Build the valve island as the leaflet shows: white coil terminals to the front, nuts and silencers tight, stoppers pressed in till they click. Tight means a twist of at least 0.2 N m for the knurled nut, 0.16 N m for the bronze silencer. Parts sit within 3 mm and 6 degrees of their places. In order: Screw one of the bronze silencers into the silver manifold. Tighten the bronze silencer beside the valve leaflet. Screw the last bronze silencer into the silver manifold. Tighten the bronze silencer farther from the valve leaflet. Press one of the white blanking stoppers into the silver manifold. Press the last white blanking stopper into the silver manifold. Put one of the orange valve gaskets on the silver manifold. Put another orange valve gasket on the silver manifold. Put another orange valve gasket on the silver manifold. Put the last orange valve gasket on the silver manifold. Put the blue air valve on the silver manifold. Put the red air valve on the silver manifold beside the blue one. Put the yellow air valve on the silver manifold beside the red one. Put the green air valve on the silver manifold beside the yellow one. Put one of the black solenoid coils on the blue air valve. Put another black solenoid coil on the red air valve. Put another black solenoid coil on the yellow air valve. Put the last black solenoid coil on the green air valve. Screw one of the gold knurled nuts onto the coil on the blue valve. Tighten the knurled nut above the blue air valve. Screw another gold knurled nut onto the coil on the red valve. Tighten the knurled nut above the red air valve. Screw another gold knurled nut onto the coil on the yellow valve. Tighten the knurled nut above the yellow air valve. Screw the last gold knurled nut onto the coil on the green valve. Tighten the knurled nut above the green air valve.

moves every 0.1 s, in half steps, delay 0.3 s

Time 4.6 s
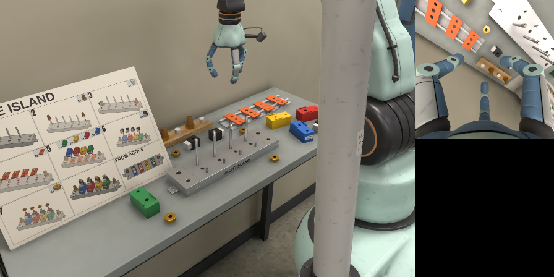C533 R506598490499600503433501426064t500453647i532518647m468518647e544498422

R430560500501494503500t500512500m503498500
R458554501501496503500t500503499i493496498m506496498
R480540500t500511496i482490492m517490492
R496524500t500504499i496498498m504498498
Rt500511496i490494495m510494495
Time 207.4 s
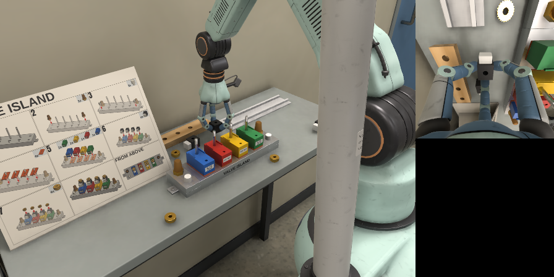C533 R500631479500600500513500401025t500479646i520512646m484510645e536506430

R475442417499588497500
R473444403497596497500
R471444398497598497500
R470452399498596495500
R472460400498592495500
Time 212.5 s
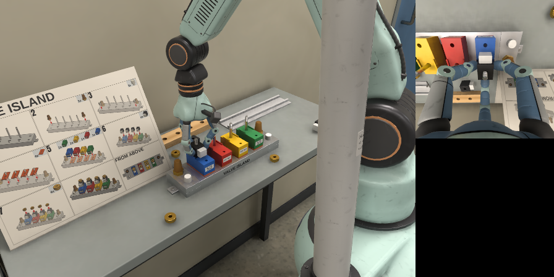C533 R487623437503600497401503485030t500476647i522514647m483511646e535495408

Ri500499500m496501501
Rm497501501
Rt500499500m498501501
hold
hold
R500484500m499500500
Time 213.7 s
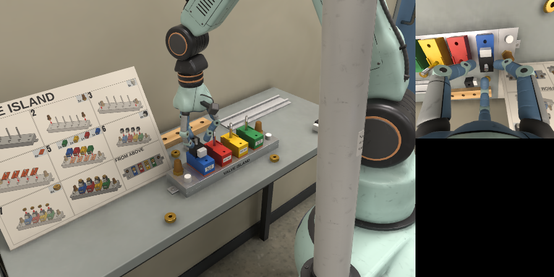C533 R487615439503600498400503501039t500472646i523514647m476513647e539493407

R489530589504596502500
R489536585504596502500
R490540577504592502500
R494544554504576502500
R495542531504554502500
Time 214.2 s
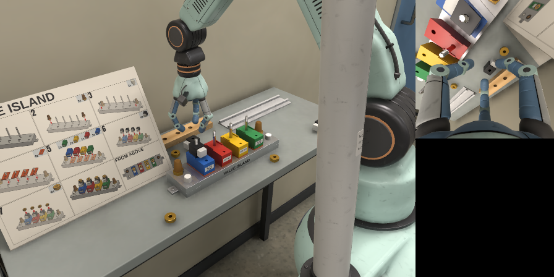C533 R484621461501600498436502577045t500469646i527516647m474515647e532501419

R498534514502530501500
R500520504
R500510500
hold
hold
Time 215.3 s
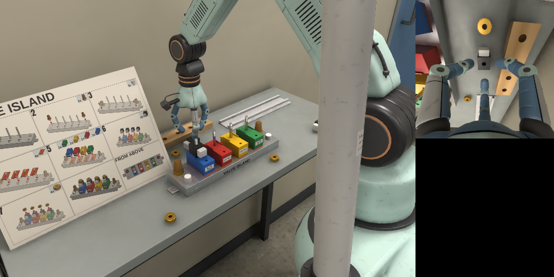C533 R483632470500600500474500597045t500469646i527516647m473515647e528508426

R501528498
R500518500
hold
hold
Rt500504500i496497500m505498500
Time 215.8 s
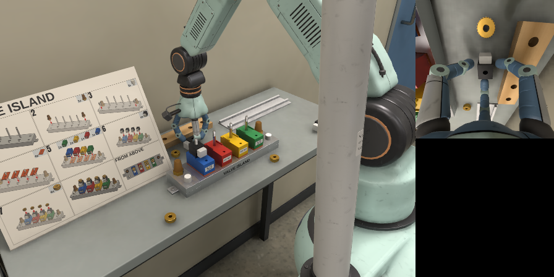C533 R484640469500600500475500597045t500469646i527516647m473515647e525512429

hold
Rt500504500i496497500m505497500
Rt500504500i495498500m504497500
Rt500504500i495498500m504497500
Rt500504500i495498500m505497500
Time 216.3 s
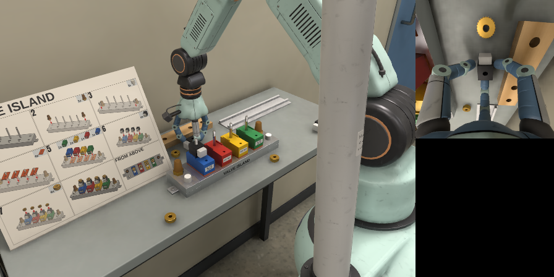C533 R484640469500600500475500597037t500473646i523513647m478513647e525512429

Rt500499500i500499500m505497500
Rt500503499i495497498m505498498
Rt500508497i489493495m510494495
Rt500514494i483490491m514492491
Ri483490491
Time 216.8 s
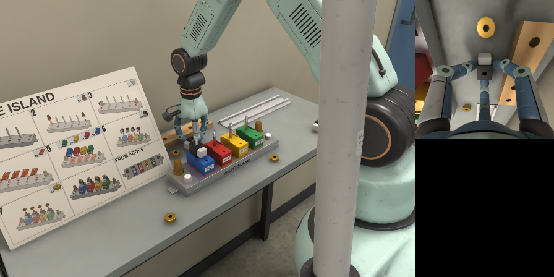C533 R484640469500600500475500597030t500475647i521512647m482510647e525512429

Rm513493493
Ri485490492m512493494
hold
Ri485489492
hold
hold
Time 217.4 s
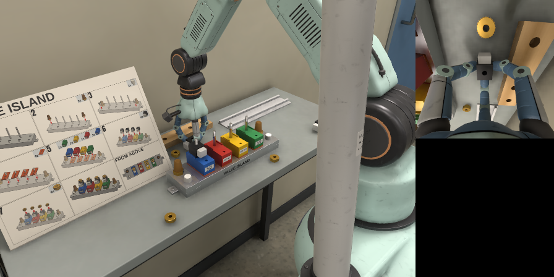C533 R484640469500600500475500597026t500477646i519511646m484509645e525512429

hold
R500496500
R500484500
R500474500
R501472498
R501476498i486488492
R500484500
hold
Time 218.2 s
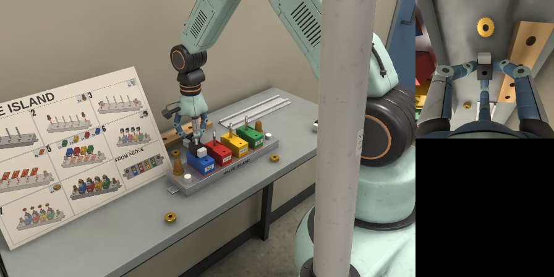C533 R484636469500600500475500597026t500477646i519511646m484509645e527509427

hold
hold
R500484500
R500468500500494500500
R502462495500468500500
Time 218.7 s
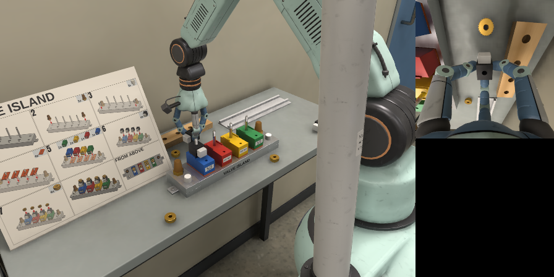C533 R484633469500600500475500597026t500477646i519511646m484509645e527508426

R507460488498438499500
R513460480496418498500
R517460472496406498500
R520460469498400499500i486487492m511493495
R522460466496398500500
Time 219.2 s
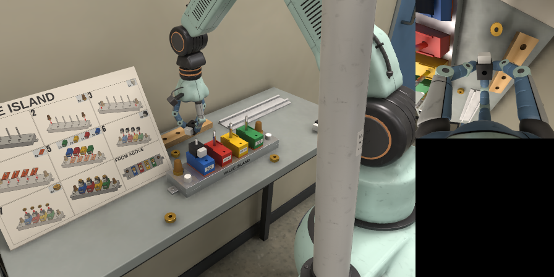C533 R485623467501600499437501578026t500477646i519511646m484509645e532503422

R522462464496402500500
R524462460496410500500
R533456449496440498500
R539456441498476499500
R531476450
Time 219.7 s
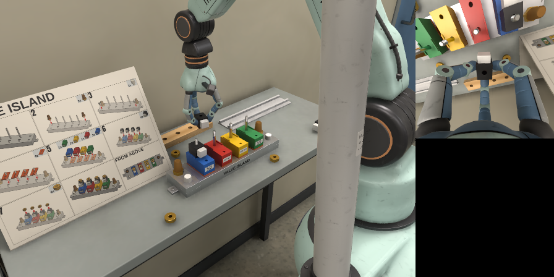C533 R492612457502600497400502496026t500477646i519510646m485509646e540495413

R522500466
R509514484
R502516496t501513494i485488491m509493495
R500512500498500499500
hold
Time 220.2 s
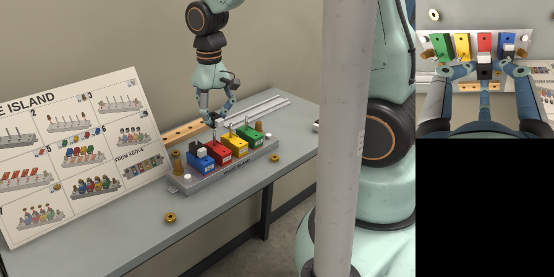C533 R499608445503600497401502485026t500477646i519510646m485509646e548489404

hold
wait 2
R501502503502502501500
R501504503
R500504500503500499500
R500506500
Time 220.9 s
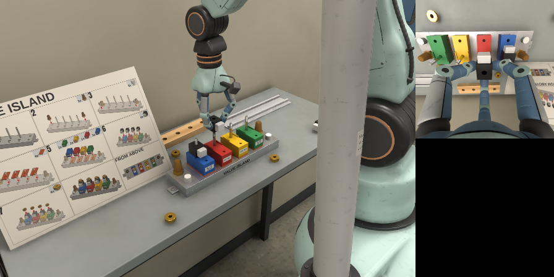C533 R499610446503600496401502485026t500477646i519510646m484508646e547490405

R500508500t501514494i485487491m508494495
R499510502
R500514500
R500516500
R500514500
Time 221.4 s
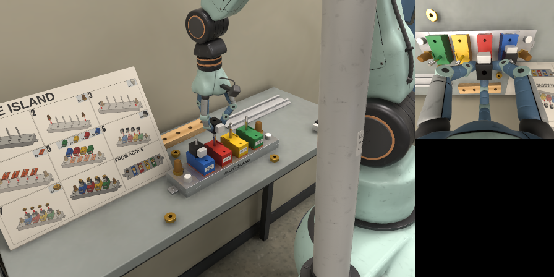C533 R499612446503600498401503486026t500477646i519510646m484508645e546490406

R500512500
R500510500t501513495m508495497
R500508500
hold
Rt501514494
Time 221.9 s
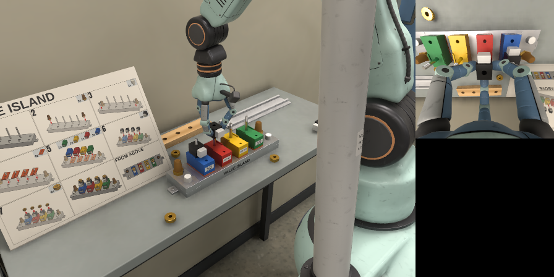C533 R499615446503600498401503486026t500477646i519510646m484508645e544492407

hold
hold
R500508500
R499514497
R498518499
R500518500t501514494m507495496
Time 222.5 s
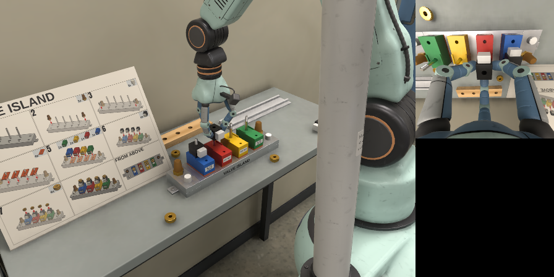C533 R499616446503600498401503486026t500477646i519510646m484508646e543492408

R500516500
R500514500
R500512500
R500510500
hold
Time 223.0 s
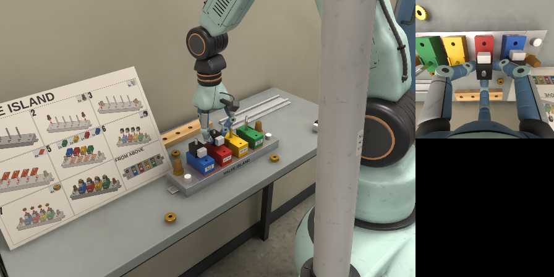C533 R498621446503600498401503486026t500477646i519510646m484508646e541494410

hold
Rt501510496i489490494m505496498
Rt500504499i496496498m502499499
Rt500499500i501500500m499501500
Rt500497500i503501500m497502500
Rt500497500i503501500
Rm498501500
hold
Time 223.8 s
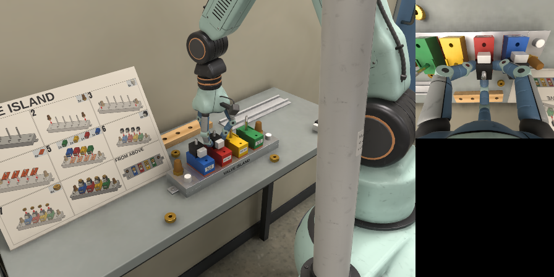C533 R499623446503600498401503486029t500475646i520511646m483509646e540494411

Ri501501500m496503500
Ri501502500
Rm496503501
hold
hold
R500482500
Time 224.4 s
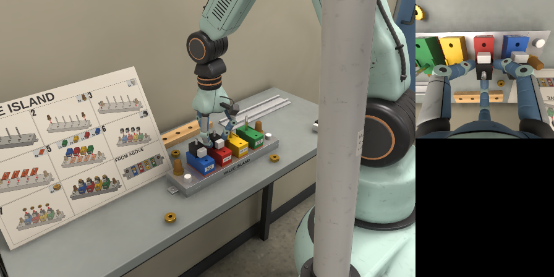C533 R499623446503600498401503486037t500473646i523513646m478512646e540494411

R500462500500502500500i501501500
R502450501502510501500
R509444504503518499500t500497500i503502500m497502500
R530458516502524496500
R557476529503530497500i502501500
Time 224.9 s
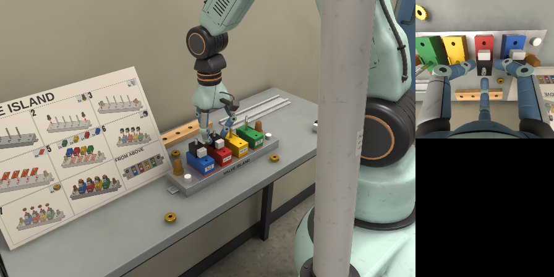C533 R499617446503600498401503487039t500473646i524514646m476513647e544491407

R580496542503536497500t500499500
R595508548505542498500
R602514551506544496500
R601516553506544496500
R603518554508546497500
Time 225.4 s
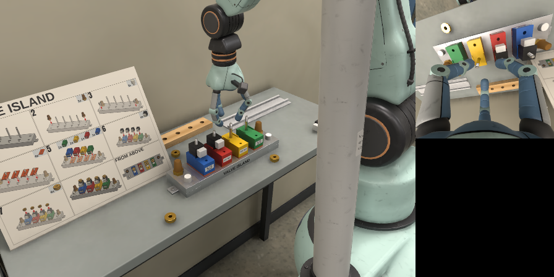C533 R513610453504600500401504516045t500470646i526515646m473515647e553488404

R604518552509546495500
R606518553509546495500
R603518554508544497500
R603518554510544498500
R601518553510544498500
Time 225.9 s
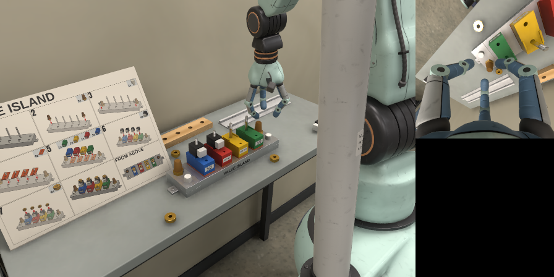C533 R542614468507600503417504556045t500470646i526515646m473515647e557489410

R604518552510546498500
R599520553510544498500
R595528548508542497500
R578536541507536499500
R550544526507526499500
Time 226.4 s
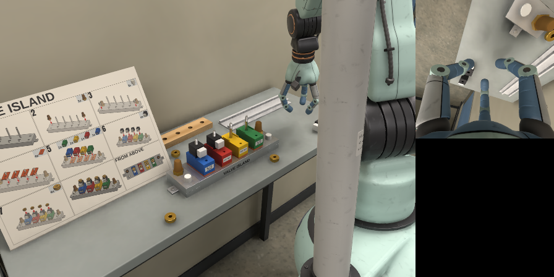C533 R570619482509599507449499586045t500470646i526515646m473515647e564493421

R521546512505514498500
R505536504503506499500
R502526501
hold
R500504500
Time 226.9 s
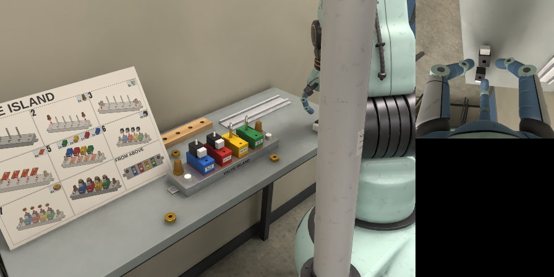C533 R585630490512599510471494596045t500470646i526515646m473515647e568499432

hold
hold
hold
R503512499
R503524499
R503532499
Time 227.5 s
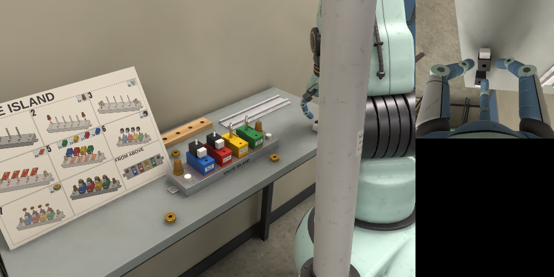C533 R585632490512599510472494596045t500470646i526515646m473515647e568500434

R501534498
R500526500
R500518500
hold
hold
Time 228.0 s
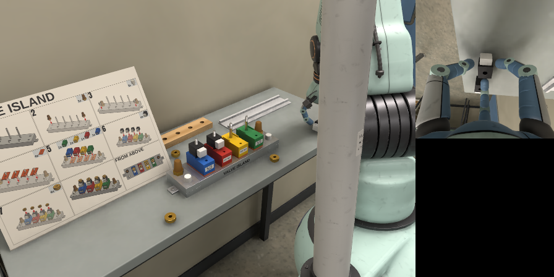C533 R585639490512599510472494596045t500470646i526515646m473515647e569504439

hold
Rt500505500i496498500m504497500
hold
Rt500505500i496498500m505497500
Rt500505500i496497500m505498500
Rt500505500i496497500m505498500
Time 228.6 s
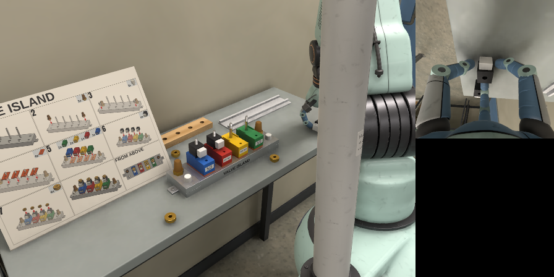C533 R585641490512599510471494596039t500473646i524514646m476513647e569504440

Rt500505500i496497500m502499500
Rt500503499i496498498m505497498
R500502500t500507496i490494495m511493494
Rt500512494i484491492m517490491
Rt500512494i484491492
hold
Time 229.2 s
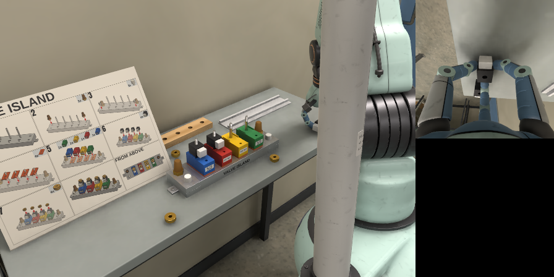C533 R586641490512599510472494596030t500478647i521512646m480512647e569504440

Ri486491493
Ri486490493
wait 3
R500498500
hold
R500490500
R500480500
R500474500
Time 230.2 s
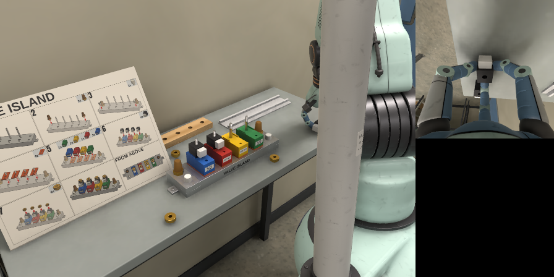C533 R585641490512599510472494596028t500478646i520512646m481511646e569504440

R500472500
R500478500
Rt500512495m513491493
R500498500
hold
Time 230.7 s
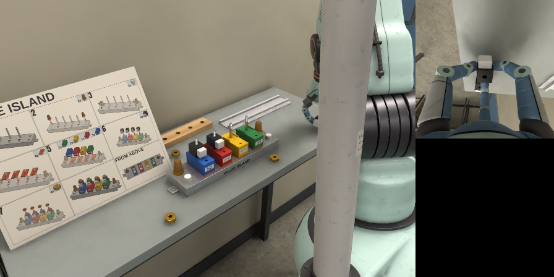C533 R586635490512599510471494596028t500478646i520512646m481511646e568501435

hold
R491484496498490499500
R478468490497480501500i486489493
R451456476497466501500
R425454462497454501500
R406456454495448502500
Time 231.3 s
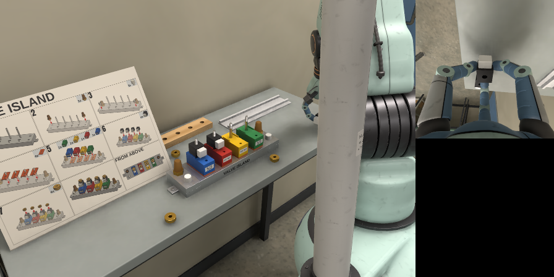C533 R584632489512599510466495594028t500478646i520512646m481510646e567498432

R399460451495446502500
R396462452497444503500
R397464450497444503500
R395464450497442503500
R394464449499442502500
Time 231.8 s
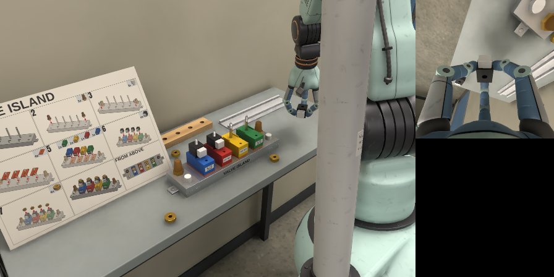C533 R561620478506599511428497570028t500478646i520511646m481510645e560490414

R395464450499444502500i486489492m513492494
R395464450498442504500
R396468452500444504500
R404476455501448503500
R424494464501458503500
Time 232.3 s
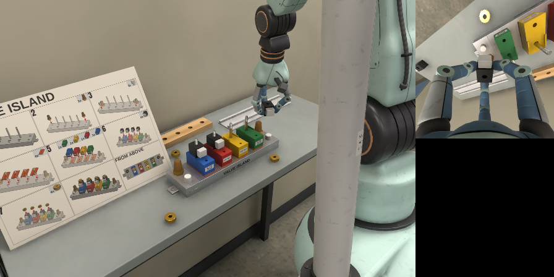C533 R532610464500599512403497523028t500478646i520511646m482510645e559486400

R448512475501470503500
R473522488499482502500
R491520496m512492494
R500510500
hold
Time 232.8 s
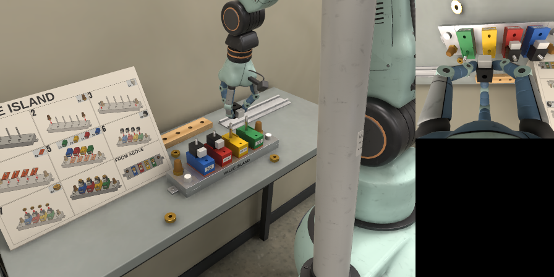C533 R512608455494599512401496484028t500478646i520511646m482510645e556486400

R500500500
hold
hold
R499504502
R498508504498500499500t500513494m511492495
R499508502
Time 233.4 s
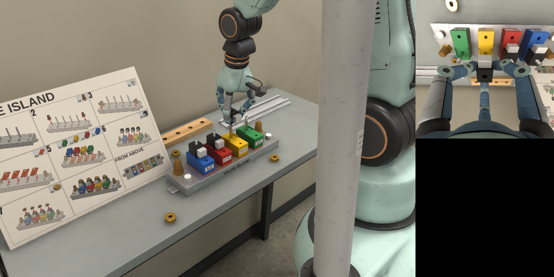C533 R511610455493599511402495482028t500478646i520511646m482510645e555487400

R500508500
R500508500
R500510500
R500514500
R500516500
